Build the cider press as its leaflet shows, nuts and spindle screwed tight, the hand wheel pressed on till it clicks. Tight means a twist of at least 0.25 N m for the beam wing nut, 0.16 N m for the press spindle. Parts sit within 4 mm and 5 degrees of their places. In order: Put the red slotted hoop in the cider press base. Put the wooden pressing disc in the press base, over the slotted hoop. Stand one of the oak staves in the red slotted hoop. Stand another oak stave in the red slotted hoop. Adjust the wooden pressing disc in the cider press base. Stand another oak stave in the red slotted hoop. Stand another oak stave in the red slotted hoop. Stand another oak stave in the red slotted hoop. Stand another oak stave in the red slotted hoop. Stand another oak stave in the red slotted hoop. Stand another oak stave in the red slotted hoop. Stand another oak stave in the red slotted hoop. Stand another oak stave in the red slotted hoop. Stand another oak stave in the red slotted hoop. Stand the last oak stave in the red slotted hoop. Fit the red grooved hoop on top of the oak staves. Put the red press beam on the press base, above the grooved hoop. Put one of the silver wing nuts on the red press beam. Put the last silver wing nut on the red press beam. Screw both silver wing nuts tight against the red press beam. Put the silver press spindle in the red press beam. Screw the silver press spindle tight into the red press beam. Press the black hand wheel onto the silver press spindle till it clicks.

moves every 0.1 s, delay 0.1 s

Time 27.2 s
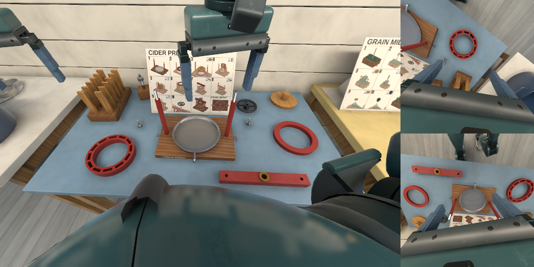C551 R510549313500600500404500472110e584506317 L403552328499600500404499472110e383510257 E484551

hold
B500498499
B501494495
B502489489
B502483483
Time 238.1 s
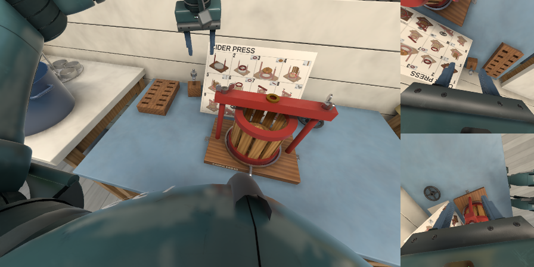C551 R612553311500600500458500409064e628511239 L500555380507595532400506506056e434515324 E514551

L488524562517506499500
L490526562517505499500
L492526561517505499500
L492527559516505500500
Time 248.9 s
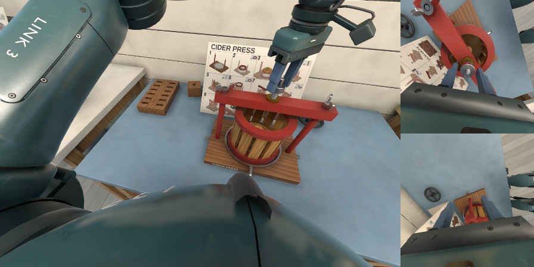C551 R612553311500600500458500409064e628511238 L551559336500600501418501442043e479507313 E514551

L500500500500442499500
L500500500500442499500e503490493
L500500500500442500500
L500500500500442499500
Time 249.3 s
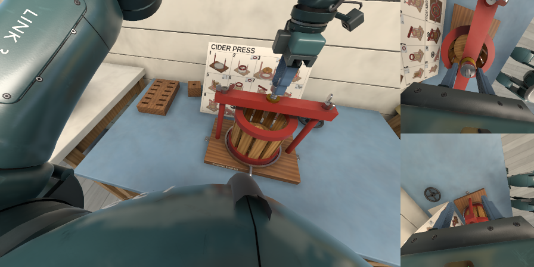C551 R612553311500600500458500409064e628511238 L551559336500600501492501400043e480503311 E514551

L500500500500441499500
L500500500500442499500
L500500500500442499500e505490491
L500500500500442499500e503493493
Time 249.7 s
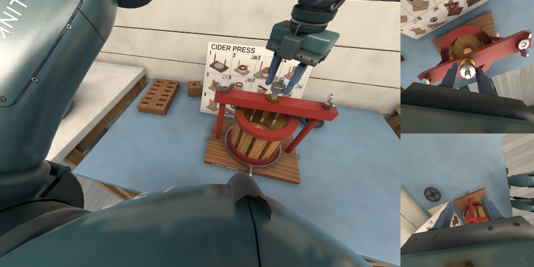C551 R612553311500600500458500409064e628511238 L551559336500600502571501430043e481500308 E514551

L500500500500442500500
L500500500499442499500e501501501
L500499500500442499500
L500500500500442499500e499501502
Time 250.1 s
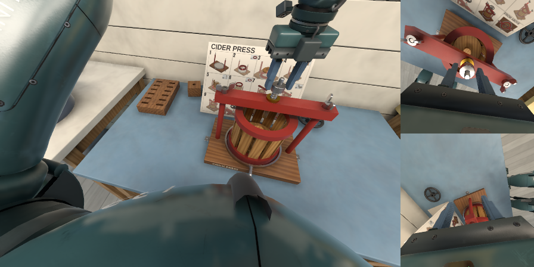C551 R612553311500600500458500409064e628511238 L551559336500600501600500510043e482498306 E514551

L500500500500442500500e500503503
L500501500499446500500
L500500500500466499500e500500500
hold
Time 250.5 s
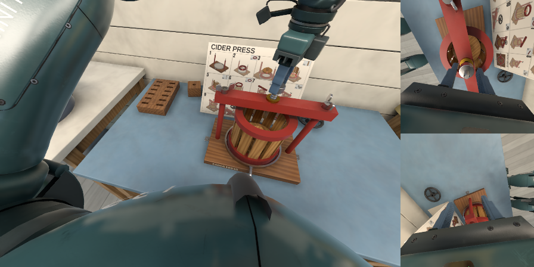C551 R612553311500600500458500409064e628511238 L551560336499600501559499581043e482499306 E514551

hold
hold
L500500500500500500460
L500500500500500500460
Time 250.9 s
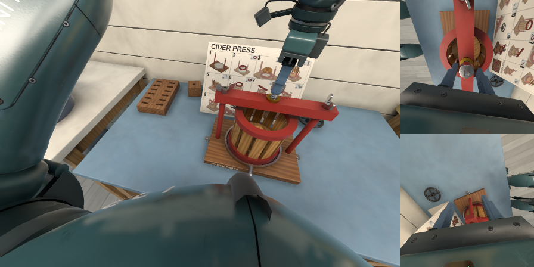C551 R612553311500600500458500409064e628511238 L551559336500600502550498587043e482498307 E514551

L500500500500500500461
L501500501500500500500
L501500501500504500500
L501500501500523500500
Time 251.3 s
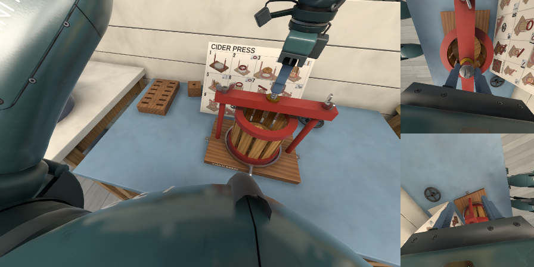C551 R612553311500600500458500409064e628511238 L551559336500600501550499587033e482498307 E514551

L500500501500544501500
L500501501500554501500
L500501501500555501500
L500501501500555501500
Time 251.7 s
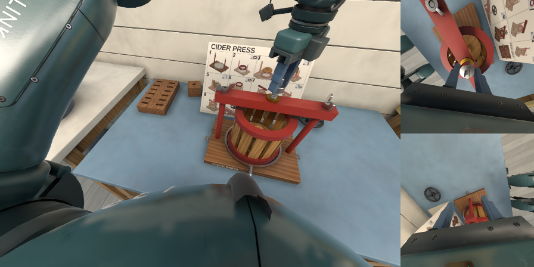C551 R612553311500600500458500409064e628511238 L551559336500600502587499549033e481501309 E514551

L500501500500555501500
L500501500500555501500e499506505
L500501500500555501500
L500501500500555501500
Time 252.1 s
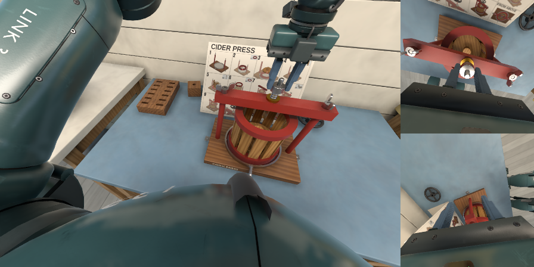C551 R612553311500600500458500409064e628511238 L551560336500600501595500469033e479504312 E514551

L500500500500555501500
L499500501501555501500
L499500501501555501500
L499500501501555501500
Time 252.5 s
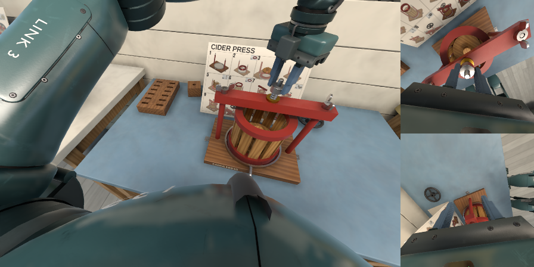C551 R612553311500600500458500409064e628511238 L551560336500600501542500409033e479508314 E514551

L499500501501555501500e500503501
L499500501501555501500
L499500501501555501500
L499500501501555500500
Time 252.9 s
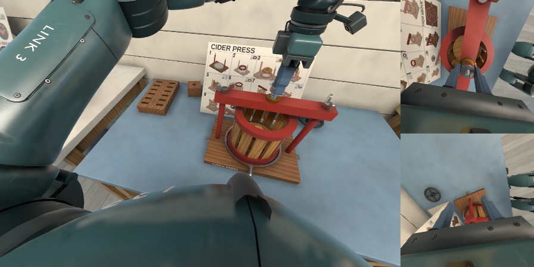C551 R612553311500600500458500409064e628511238 L551560336500600500461500408033e479511316 E514551

L499500502501555500500
L499500502501555500500
L500500502501555500500
L500500502501555500500
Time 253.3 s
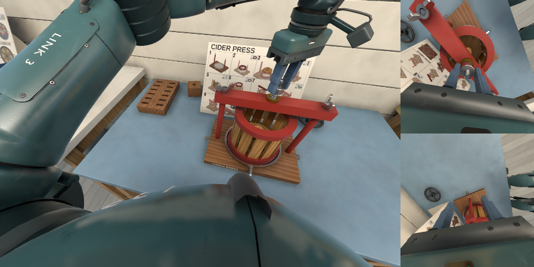C551 R612553311500600500458500409064e628511238 L551560336500600501406500466033e479514317 E514551

L500500502501555500500
L500500502501555500500
L500500502501555500500e500501501
L500500502501554501500
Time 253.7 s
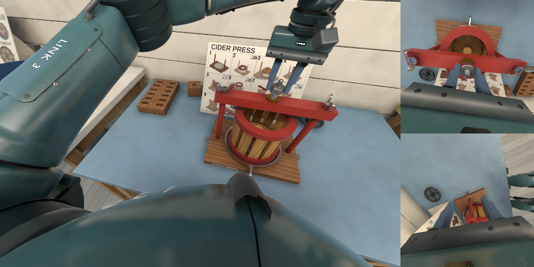C551 R612553311500600500458500409064e628511238 L551560336500600501411500547033e479516318 E514551

L501500502501551501500
L501500502501532500500
L501500501501512500500
hold
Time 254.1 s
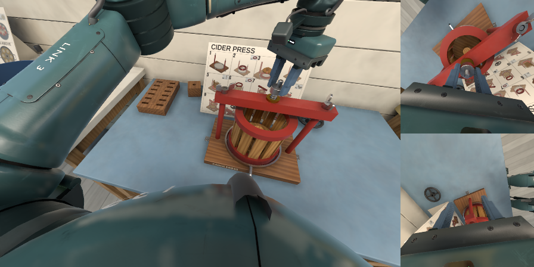C551 R612553311500600500458500409064e628511238 L551561336500600500460499592033e479518318 E514551

hold
L501500501501499500510
hold
hold
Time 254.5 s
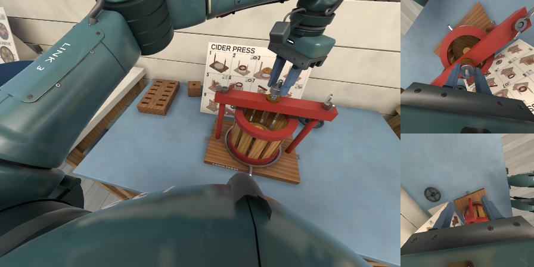C551 R612553311500600500458500409064e628511238 L551561336500600500462499593033e479518318 E514551

hold
L500500500500496500500
L500500500500476499500
L500500500500454499500
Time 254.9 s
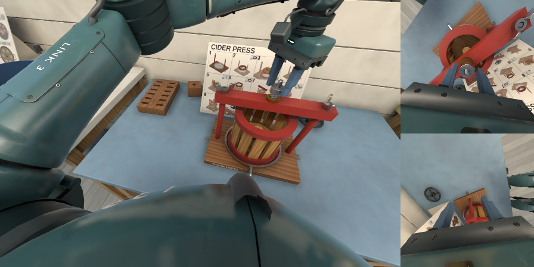C551 R612553311500600500458500409064e628511238 L551561336499600501460499592043e479517318 E514551

L500499500500444500500
L500500500500442500500
L500500500500442499500
L500500500500442499500e499492497
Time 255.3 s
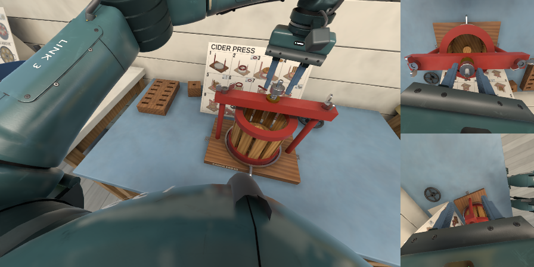C551 R612553311500600500458500409064e628511238 L551561336499600501408499538043e479516318 E514551

L500500500500442499500
L500500499500442499500
L500500500500442499500
L500500500499442499500
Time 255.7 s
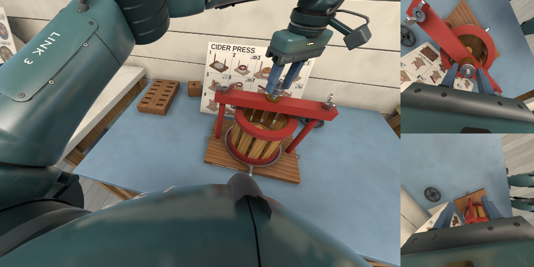C551 R612553311500600500458500409064e628511238 L551560336500600502411501454043e479513317 E514551

L500500500499442499500
L500500500500442500500
L500500500500442500500
L500500500500442499500
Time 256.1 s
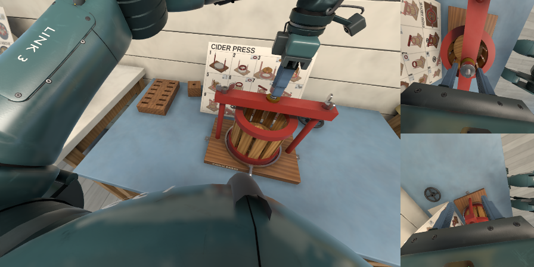C551 R612553311500600500458500409064e628511238 L551560336500600501478501402043e479511316 E514551

L500500500500442499500e500490495
L500500501500442499500
L500500500500442500500
L500500500500442500500
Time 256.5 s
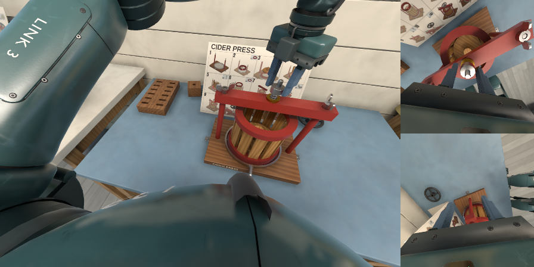C551 R612553311500600500458500409064e628511238 L551561336500600501561501421043e479507314 E514551

L500500500500442499500
L500500500500442499500
L500500500500442499500
L500500500500442500500
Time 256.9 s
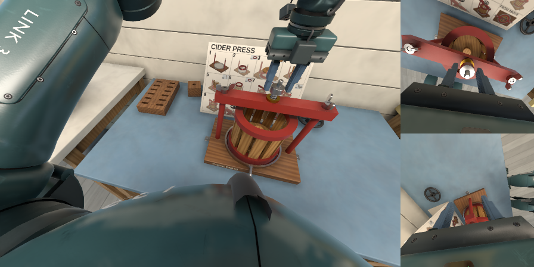C551 R612553311500600500458500409064e628511238 L551561336500600501599500485043e480504312 E514551

L500500500500442500500e504490491
L500500500500446499500
L500499500500466499500
hold
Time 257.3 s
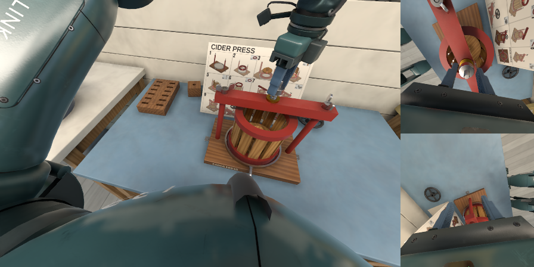C551 R612553311500600500458500409064e628511238 L551561336500600502575499566043e481500308 E514551

hold
hold
L500501500500500500460
L500501500500500500460
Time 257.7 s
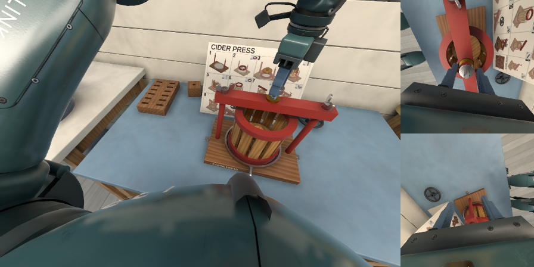C551 R612553311500600500458500409064e628511238 L551561336500600502561499579043e481500308 E514551

L500500500500500500461
L501500501500500500500
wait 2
L500500501500513500500
L500500501500536500500
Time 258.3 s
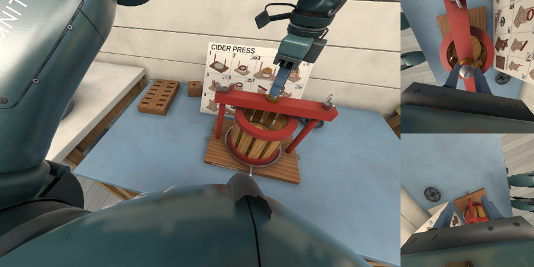C551 R612553311500600500458500409064e628511238 L551561336500600501561499579033e481500308 E514551

L501500501500553501500
L501500501500558501500
L500500501500558501500
L500500500500558501500
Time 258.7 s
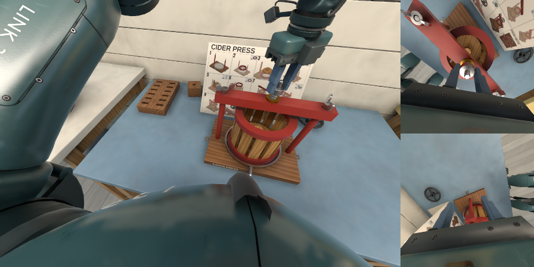C551 R612553311500600500458500409064e628511238 L551561336500600501597500523033e480503311 E514551

L500500500500558501500e499506504
L500500500500558501500
L500500500501558501500
L499500500501558501500
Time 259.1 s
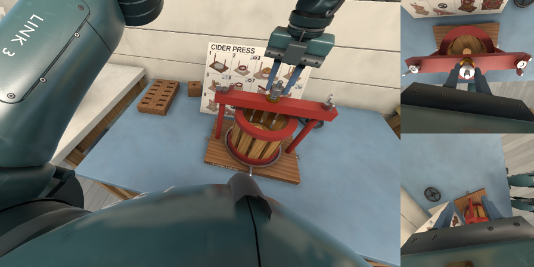C551 R612553311500600500458500409064e628511238 L551561336500600501580500441033e479507313 E514551

L499500501501558501500
L499500501501559501500
L499500501501559501500
L499500501501558501500e501504501
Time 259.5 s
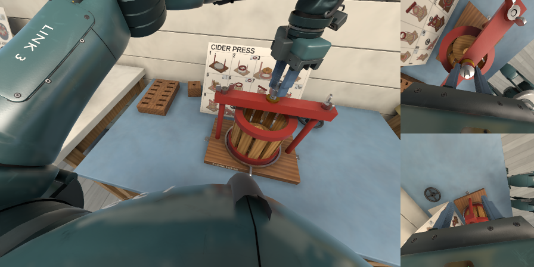C551 R612554311500600500458500409064e628511238 L551561336501600500506500400033e478511316 E514551

L499500501502558501500
L499500501502558501500
L499500502501558501500
L499500502501558500500
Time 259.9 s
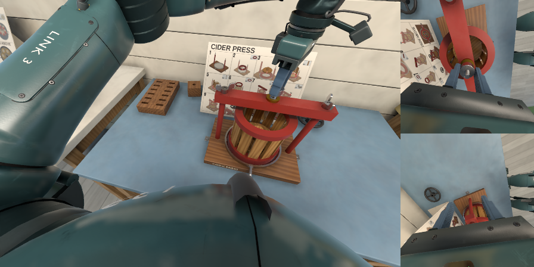C551 R612553311500600500458500409064e628511238 L551561336500600501427500431033e479513317 E514551

L500500502501558500500
L500500502501558500500
L500500502501558500500
L500500502501558501500e500501500
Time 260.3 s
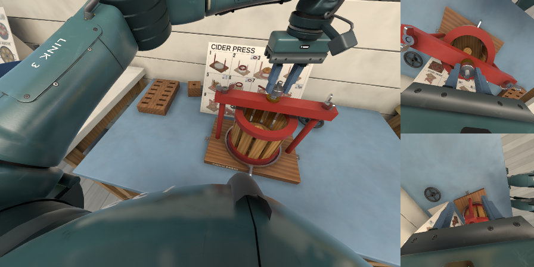C551 R612553311500600500458500409064e628511238 L551562336500600501401500512033e479516318 E514551

L500500502501558501500
L501500502501558500500
L501500502501545500500
L501500502501523500500
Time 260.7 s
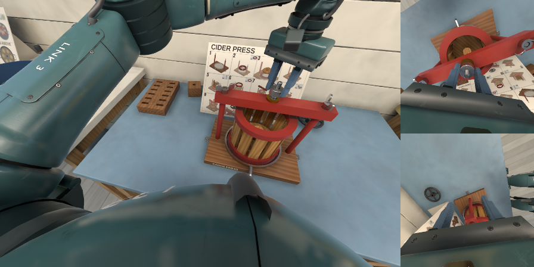C551 R612553311500600500458500409064e628511238 L551562336500600500436500577033e479518319 E514551

hold
hold
L501499501501499500510
hold
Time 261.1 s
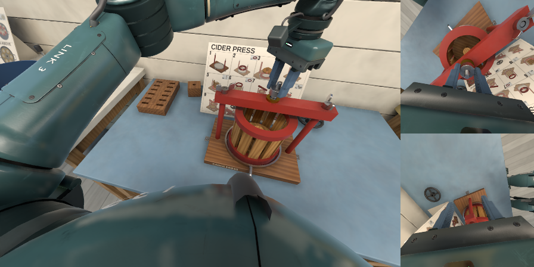C551 R612553311500600500458500409064e628511238 L551562336500600500463500593033e479518319 E514551

hold
hold
L500500500501496500500
L500500500500476500500
